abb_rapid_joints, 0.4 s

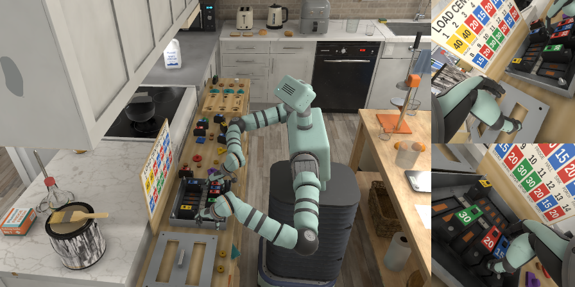R joints 91 8 -72 90 83 -122 136, 453 139 903, 1 -3 -100, 100 2 1, 46, tips 12 9 104, 17 68 105, 3 68 105. L joints 1 80 23 114 109 -83 27, 439 426 977, 0 -1 -100, -95 31 0, 60, tips 13 -3 104, 17 -75 105, 3 -75 105. Torso joints 206. Base. Camera 249 1287 2012, 13 -80 -58, -99 -14 -4
T_ROB_R: MoveAbsJ [91.3,8.1,-72.4,90.4,83.4,-121.5,136.1], vmax, fine, tool0;
T_ROB_R: g_MoveTo 46.2;
T_ROB_R: Set_thumb [12.0,9.3,104.4];
T_ROB_R: Set_index [17.3,68.1,105.4];
T_ROB_R: Set_middle [2.9,68.2,105.4];
T_ROB_L: MoveAbsJ [0.9,80.0,23.5,114.1,109.2,-82.9,26.7], vmax, fine, tool0;
T_ROB_L: g_MoveTo 60.0;
T_ROB_L: Set_thumb [12.9,-2.6,104.2];
T_ROB_L: Set_index [17.2,-75.0,105.0];
T_ROB_L: Set_middle [3.0,-75.3,104.8];
Set_torso [206.1];
Set_base [0.0,0.0,0.0];

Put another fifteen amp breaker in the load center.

T_ROB_R: MoveAbsJ [90.2,16.1,-66.5,97.8,84.2,-120.7,125.4], vmax, fine, tool0;
T_ROB_R: g_MoveTo 59.9;
T_ROB_R: Set_thumb [12.1,1.6,104.5];
T_ROB_R: Set_index [17.3,75.6,105.4];
T_ROB_R: Set_middle [2.9,75.8,105.4];
T_ROB_L: MoveAbsJ [22.4,74.8,10.1,78.2,133.6,-104.7,-21.1], vmax, fine, tool0;
T_ROB_L: g_MoveTo 60.5;
T_ROB_L: Set_thumb [12.1,-2.1,104.1];
T_ROB_L: Set_index [17.2,-75.2,105.0];
T_ROB_L: Set_middle [3.0,-75.5,104.8];
Set_torso [208.1];
Set_base [0.0,-0.1,0.0];
